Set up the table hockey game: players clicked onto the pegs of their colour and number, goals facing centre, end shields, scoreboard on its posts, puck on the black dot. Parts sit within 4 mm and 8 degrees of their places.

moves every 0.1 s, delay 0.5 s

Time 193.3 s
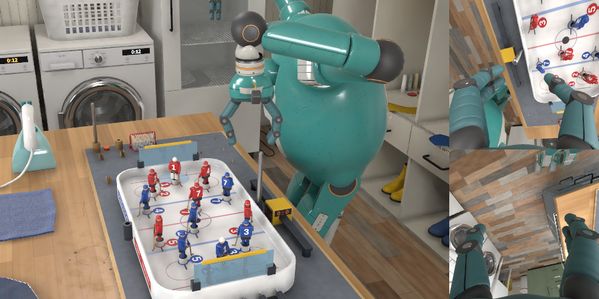C525 R490603750500600500504500400126t500425646i512574647m488574647e539570800 L514625532505600499400505498075t500547646i512455647m488455647e583586542

L467500545502537500500
L467500544502537500500
L467500543503537501500e456497508
L467500543502537501500e456496511
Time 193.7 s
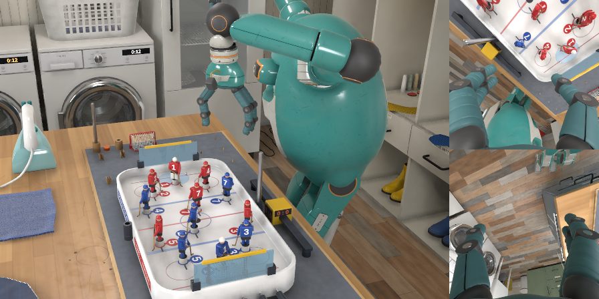C525 R489603750500600500504500400126t500425646i512574647m488574647e539570800 L500624550505600499414505550092t500555646i512447647m488446647e570585540

L468500544502537501500e454497514
L467500545502537500500e454499517
L467500544501537501500
L467501544501537501500
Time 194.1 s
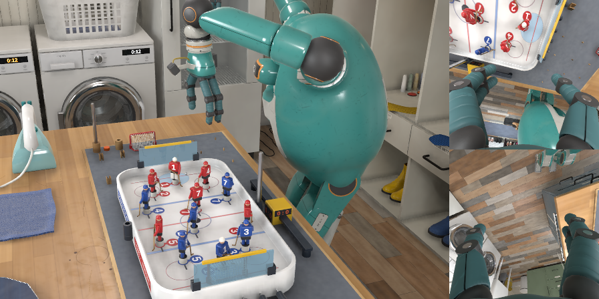C525 R489603750500600500504500400126t500425646i512574647m488574647e539570800 L485624570504600499455502589092t500555646i512447647m488446647e551584541

L467499544501538501500
L467500544501537501500
L467501544501537501500
L467501544501538501500e464501537
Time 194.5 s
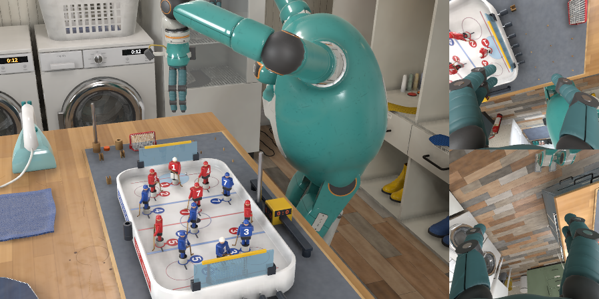C525 R489603750500600500504500400126t500425646i512574647m488574647e540570800 L470624589503600500509500600092t500555646i512447647m488446647e531583547

L468503543501537501500e468501539
L471514539501533501500
L476526533501528501500
L484543521500519501500
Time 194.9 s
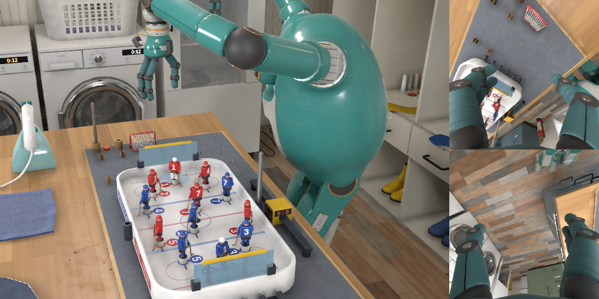C525 R489603750500600500504500400126t500425646i512574647m488574647e539570800 L456624608502600500562499579092t500555646i512447647m488446647e511584559

L492552511500510501500
L497552503
L500544500
L501533500
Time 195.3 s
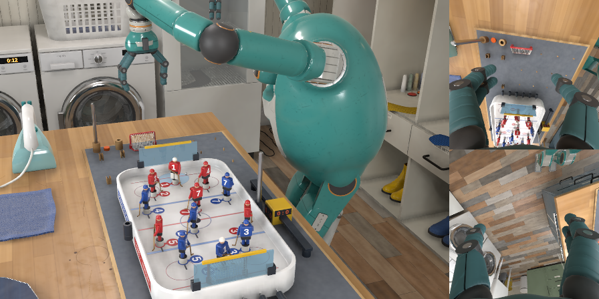C525 R489603750500600500504500400126t500425646i512574647m488574647e540570800 L442628626501600500593499537092t500555646i512447647m488446647e496586576

L501522501
L500513500
L500508500
L500504500
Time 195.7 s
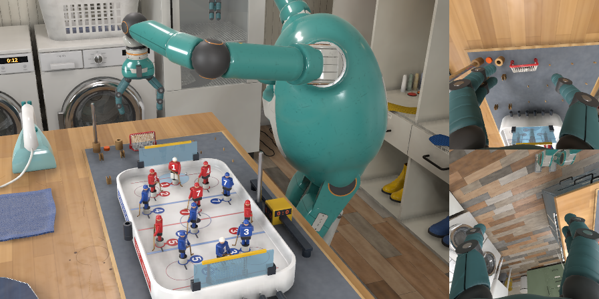C525 R489603750500600500504500400126t500425646i512574647m488574647e539570800 L438649630500600500597500524092t500555646i512447647m488446647e491596579

hold
hold
hold
hold
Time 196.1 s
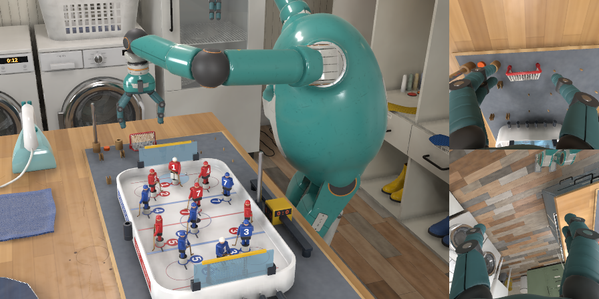C525 R489603750500600500504500400126t500425646i512574647m488574647e539570800 L438658630500600500597500524092t500555646i512447647m488446647e491602578

L500508499t500499500m500501500
L500517498500499500500t500497500i500502500m500503500
L500520499t500495500m500502500
L499517500t500497500m500502500
L500512500
L500507500t500496500i500504500m500504500
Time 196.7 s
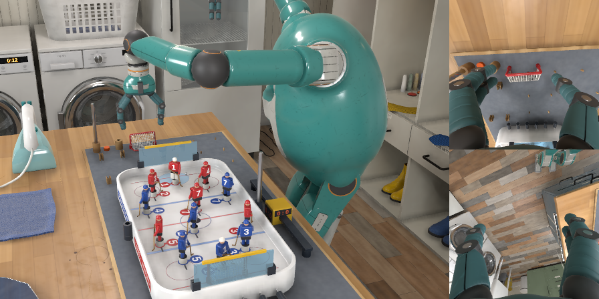C525 R489603750500600500504500400126t500425646i512574647m488574647e539570800 L438659630500600500597500524092t500555646i512447647m488446647e491602578

L500503500t500501500i500501500m500501500
Lt500497500i500504500m500503500
Lt500501500i500501500m500501500
L500500499t500496500i500504500m500504500
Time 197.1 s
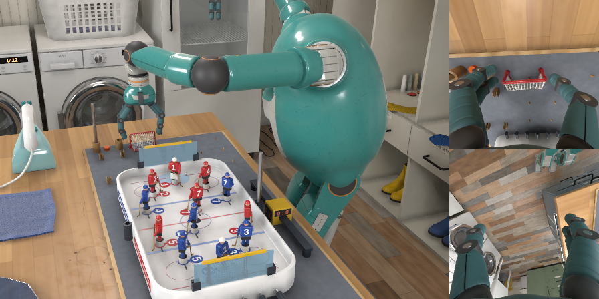C525 R489603750500600500504500400126t500425646i512574647m488574647e539570800 L438667630500600500597500525086t500551646i512448647m488448647e491606578

Li500505500m500505500
L500500500
Lt500498500i500505500m500505500
Lt500498500i500504500m500505500
Lm500504500
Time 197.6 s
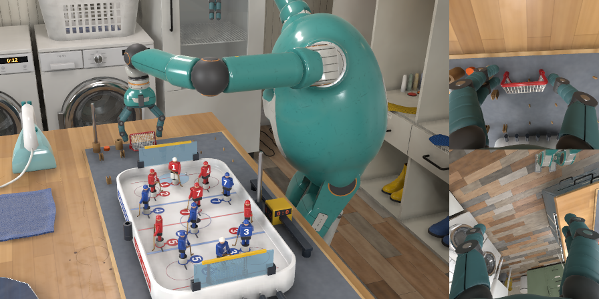C525 R489603750500600500504500400126t500425646i512574647m488574647e539570800 L438668630500600500597500525082t500550646i512451647m488451647e491607578

Lt500499500i500501500m500501500
Lt500496500i500503500m500503500
hold
Lt500494500i500504500m500505500
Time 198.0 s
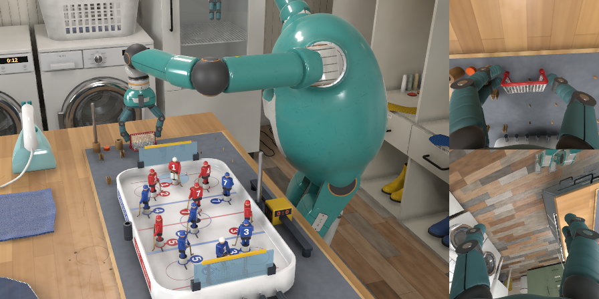C525 R489603750500600500504500400126t500425646i512574647m488574647e539570800 L438668630500600500597500525074t500547646i512456647m488456647e491607577

Li500504500m500506500
Lt500494500m500507500
hold
Li500502499m500508499
L500499500
L500490500
L500479500
L500463500e501479501
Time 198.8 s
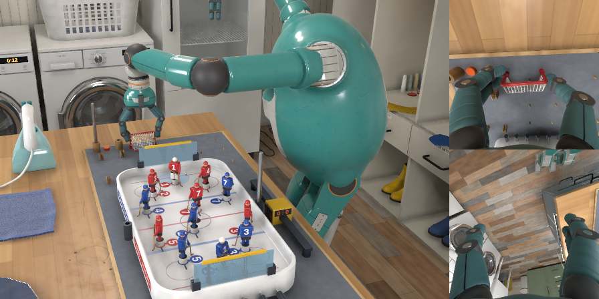C525 R489603750500600500504500400126t500425646i512574647m488574647e539570800 L438668630500600500597500525068t500545646i512463647m488456647e491607577

L500450500e502473502
L500441500e502471505
L500439499500499500500e502471507
L500441498500497500500
L502449495500493499500
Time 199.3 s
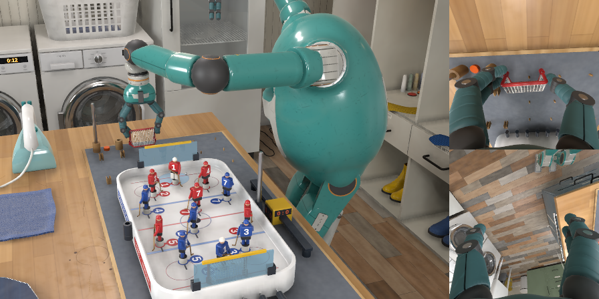C525 R489603750500600500504500400126t500425646i512574647m488574647e539570800 L438664630500600500597500525068t500545646i512465646m488456647e491605577

L504464490500486499500
L506480484500479500500
L509492477499472500500
L511498472499466500500
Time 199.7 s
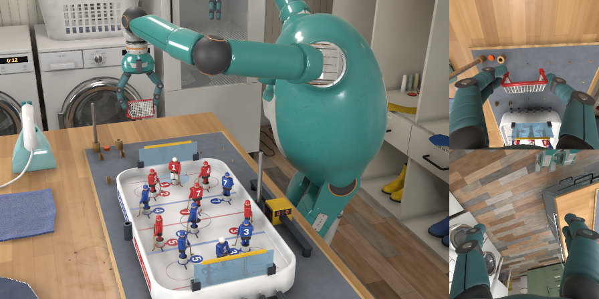C525 R489603750500600500504500400126t500425646i512574647m488574647e539570800 L438639630499600500597501526068t500545646i512465646m488456646e492592579

L512501471500462500500
L513501470500461500500
L513500470500461500500e521495477
L512500470500461500500
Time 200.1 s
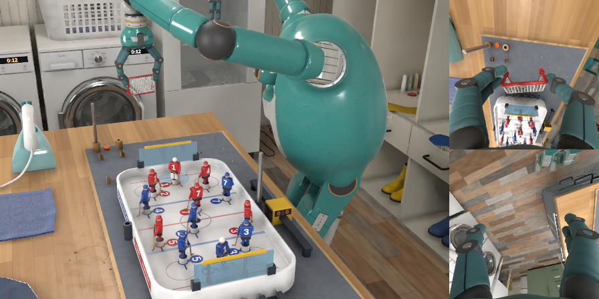C525 R489603750500600500504500400126t500425646i512574647m488574647e539570800 L440623626500600500590500544068t500545646i512465646m488456646e495585579

L512499470500461500500
L513501470499461499500
L513500470499461499500
L512500470500461500500
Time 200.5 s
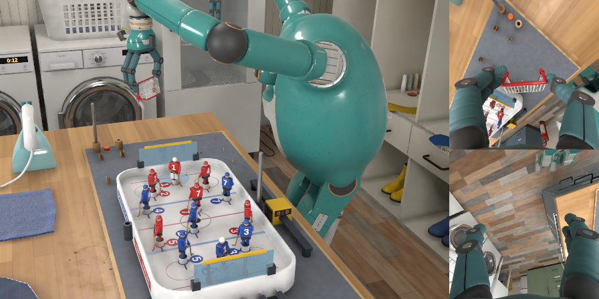C525 R489603750500600500504500400126t500425646i512574647m488574647e539570800 L446622613500600500553500585068t500545646i512465646m488456646e502584569

L512500470500461500500
L512500470499461500500
L512500470499461500500e522497487
L513500470500461500500e524497487
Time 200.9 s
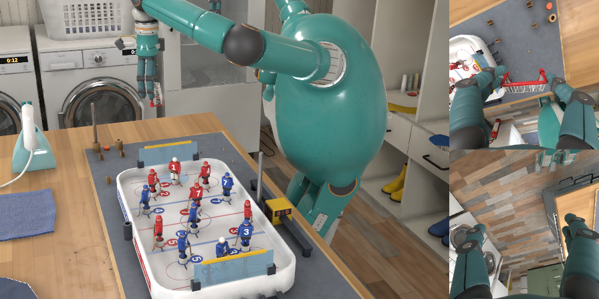C525 R489603750500600500504500400126t500425646i512574647m488574647e539570800 L451622600500600500497500600068t500545646i512465646m488456646e511583560

L513499470500461500500
L512500471499462500500
L512500471499462500500
L512501472500463500500
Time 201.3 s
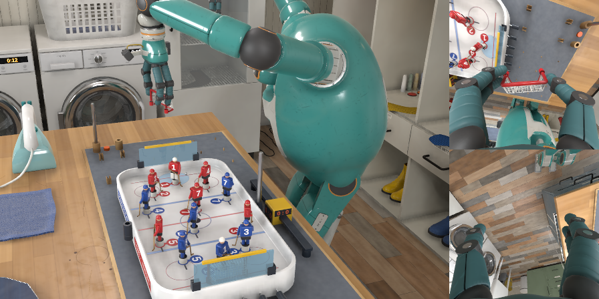C525 R489603750500600500504500400126t500425646i512574647m488574647e539570800 L457622587500600500441500581068t500545646i512465646m488456646e520583553

L510506476500469500500
L508514481500475500500
L505531488499484500500
L502546493499491500500
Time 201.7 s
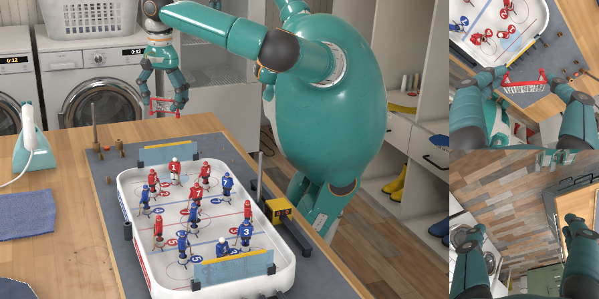C525 R490603750500600500504500400126t500425646i512574647m488574647e539570800 L462622574500600500406500535068t500545646i512465646m488456646e529582548

L501552497500496500500
L501547499
L500536501e502505499
L500524501e500501500
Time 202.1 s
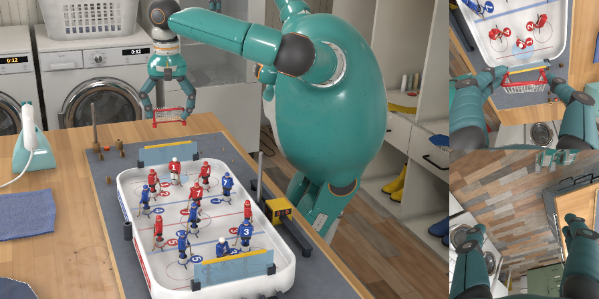C525 R490603750500600500504500400126t500425646i512574647m488574647e539570800 L467625563500600500401500487068t500545646i512465646m488456646e537583544

L500514500
L500509500
hold
hold
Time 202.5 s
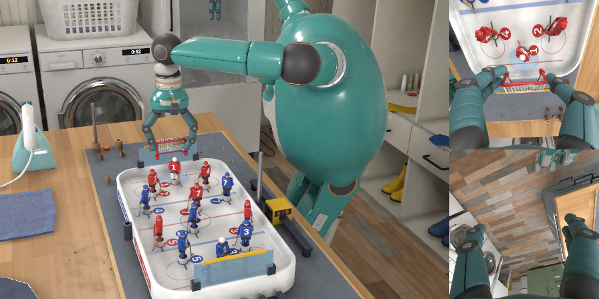C525 R489603750500600500504500400126t500425646i512574647m488574647e539570800 L468646561500600500402500479068t500545646i512465646m488456646e539588542

hold
hold
L500500500
hold
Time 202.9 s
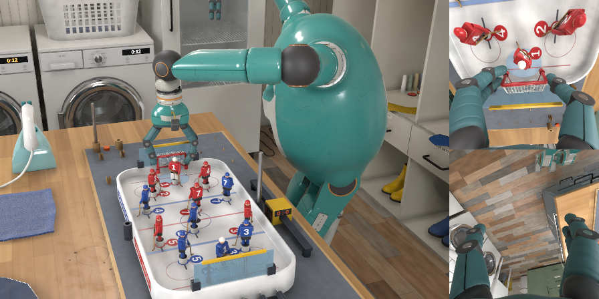C525 R489603750500600500504500400126t500425646i512574647m488574647e539570800 L468654561500600500402500479068t500545646i512465646m488456646e539588542

hold
L500501500501500500500
L501503499502500501500
L501505499
L501505499501500501500
L500505499501500501500
L500505499
L500506500
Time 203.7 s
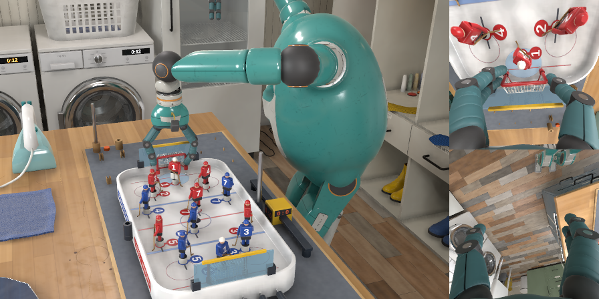C525 R489603750500600500504500400126t500425646i512574647m488574647e539570800 L468654561500600500402500479068t500545646i512465646m488456646e539589542

L500506500
L500504500
hold
hold
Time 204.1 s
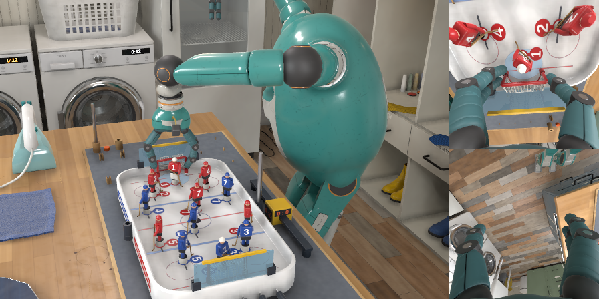C525 R489603750500600500504500400126t500425646i512574647m488574647e539570800 L468656561498600502402499479068t500545646i512465646m488456646e540589541

hold
Lt500497500m500504500
L500500500t500501500m500500501
Lt500502500i500498500m500498500
